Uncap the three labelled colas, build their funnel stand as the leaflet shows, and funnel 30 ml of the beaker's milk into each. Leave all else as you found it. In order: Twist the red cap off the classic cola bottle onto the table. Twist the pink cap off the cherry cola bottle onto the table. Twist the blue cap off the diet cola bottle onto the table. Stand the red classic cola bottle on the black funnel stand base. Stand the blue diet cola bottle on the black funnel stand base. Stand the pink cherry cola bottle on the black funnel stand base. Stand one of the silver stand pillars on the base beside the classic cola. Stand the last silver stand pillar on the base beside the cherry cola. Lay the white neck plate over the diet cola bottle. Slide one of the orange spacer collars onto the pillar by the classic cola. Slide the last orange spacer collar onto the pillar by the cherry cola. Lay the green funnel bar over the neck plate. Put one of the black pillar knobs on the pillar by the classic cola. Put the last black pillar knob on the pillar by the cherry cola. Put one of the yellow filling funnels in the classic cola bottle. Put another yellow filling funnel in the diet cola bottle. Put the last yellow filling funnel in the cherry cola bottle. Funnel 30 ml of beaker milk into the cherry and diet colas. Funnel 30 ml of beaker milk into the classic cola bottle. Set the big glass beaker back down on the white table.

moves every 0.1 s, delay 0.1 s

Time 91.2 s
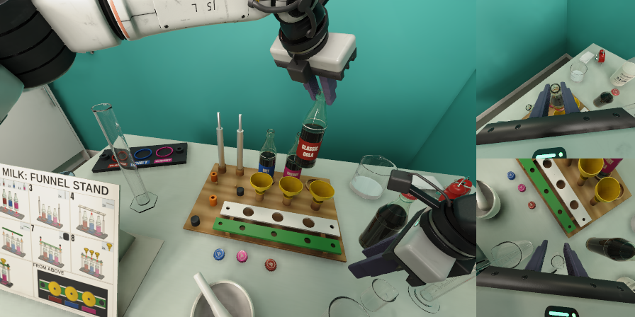C538 R560600294485596522582500557042e627519232 L543539360551570549569500428027e437501305 E512538

L448496504500498500500
L449499507500497500500
L449500510500496500500
L450500512500495500500
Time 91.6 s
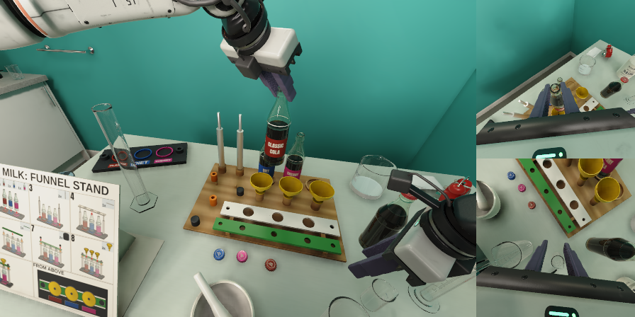C538 R560600294485596522582500557042e627519232 L521539364549570551572500431027e418502303 E512538

L450501514500495500500
L450502515500494500500e468506489
L451502516500494500500e471506489
L452502517500494500500e474509490
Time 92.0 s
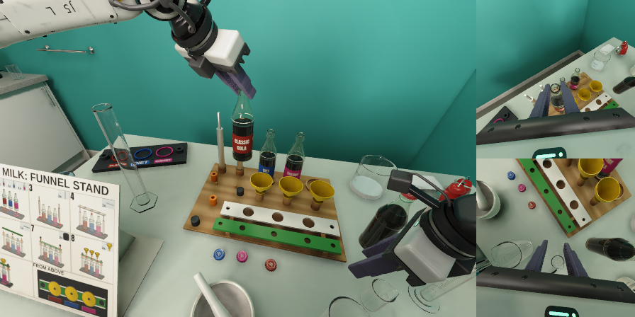C538 R560601294485596522582500557042e627519232 L499540371545570555578500437027e403505299 E512538

L452504518500493500500e477509490
L452504519500492500500e479509490
L452503520500492500500e481508490
L452504520500492500500
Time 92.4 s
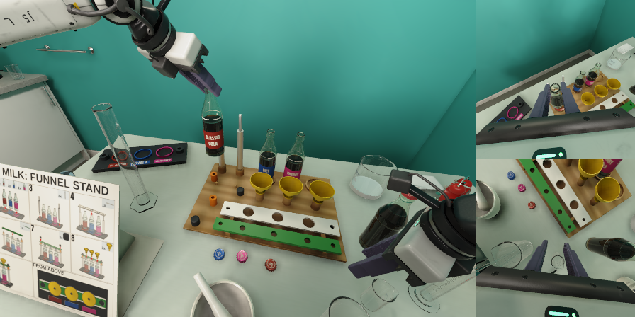C538 R560600294485596522582500557042e627519232 L478542380538571559584500446027e394510295 E512538

L452504520500491500500
L452505520500490500500
L453505521501490500500
L453505520500490500500
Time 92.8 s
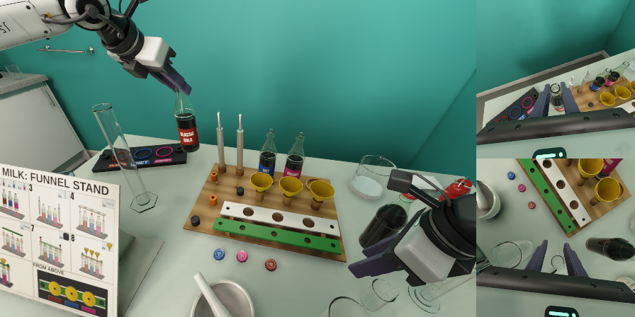C538 R560600294485596522582500557042e627519232 L456545389529571564591500459027e388514291 E512538

L452506520500489500500e493503495
L452506520500489500500e494503495
L453506519501488500500e496504498
L452508519500488500500e497505499
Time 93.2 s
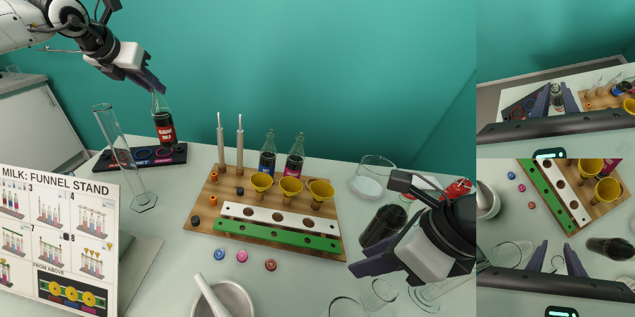C538 R560600294485596522582500557042e627519232 L435548399518571568597500475027e385516290 E512538

L452509519500487500500e499504501
L452509518500486500500e501503502
L453510518501486500500e502503503
L453511517501486500500
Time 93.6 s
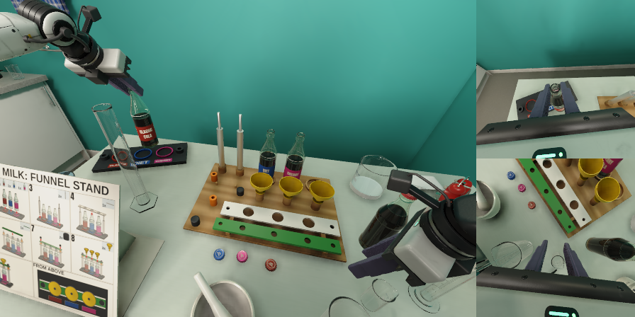C538 R560600294485596522582500557042e627519232 L414553408504571571600499495027e385518291 E512538

L452513516500485501500
L452514515500484500500
L453516513500483500500
L454519511500483500500
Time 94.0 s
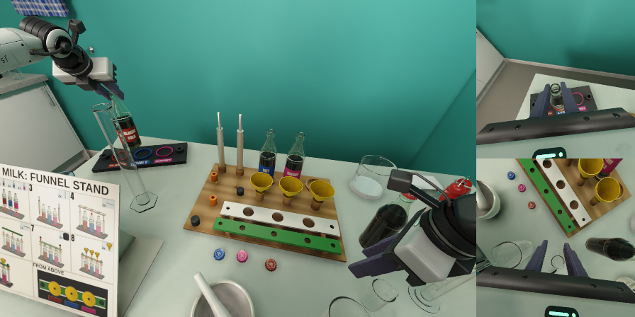C538 R560600294485596522582500557042e627519232 L392560415487571569598499519027e388520294 E512538

L457522509500484500500
L463523506500485501500
L477519503500490501500
L490513501500495500500
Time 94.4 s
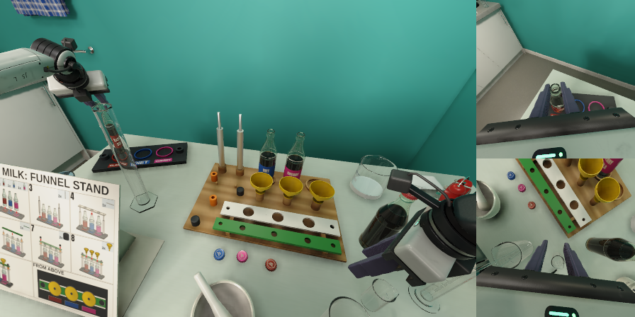C538 R560600294485596522582500557042e627519232 L377570418472571565592500539027e394524299 E512538

L497506499
hold
hold
hold
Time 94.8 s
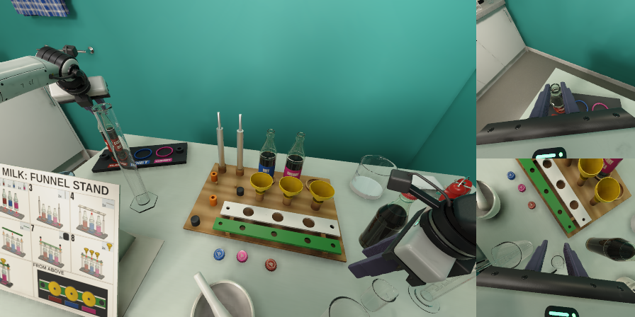C538 R560600294485596522582500557042e627519232 L376573418472571564591500541027e394525300 E512538

hold
hold
hold
L501497499
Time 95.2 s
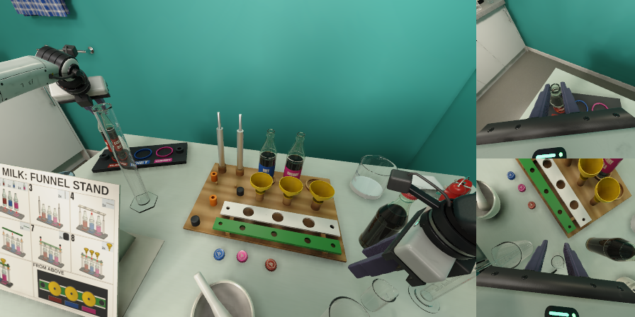C538 R560600294485596522582500557042e627519232 L376573418472571564591500541027e394525300 E512538

hold
hold
hold
L501500501
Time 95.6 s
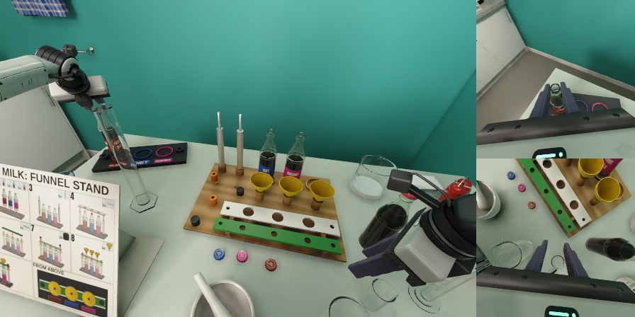C538 R560600294485596522582500557042e627519232 L376572418472571564591500541027e394525299 E512538

L501502502
L501504502
L500505501
L500506500
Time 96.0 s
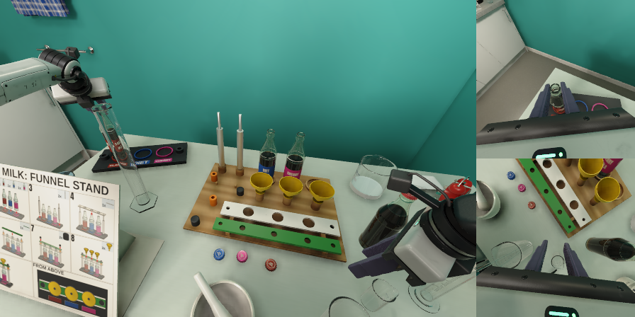C538 R560600294485596522582500557042e627519232 L376575419472571565591500541027e395526300 E512538

L501506500
L501505499
L500502499
hold
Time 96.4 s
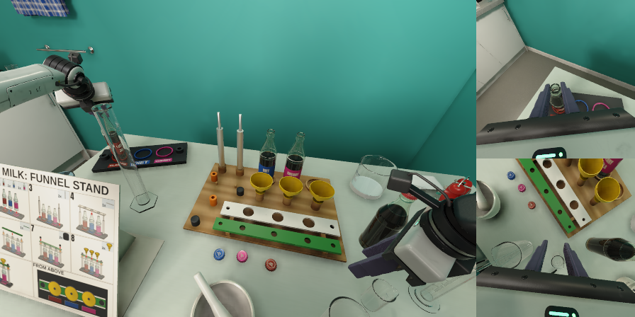C538 R560600294485596522582500557042e627519232 L376577419472571565591500541027e395527300 E512538

hold
L500499500
L500500500500500501520
hold
